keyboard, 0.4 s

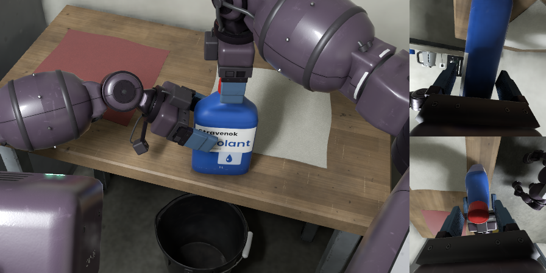R 73 536 624, 1 100 1, 3 1 -100, 62. L 41 644 624, 91 42 -3, 3 0 100, 80. Camera 1519, 4 73 68, 100 -5 0

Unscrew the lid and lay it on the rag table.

R> a1 f1 e1 L> d3
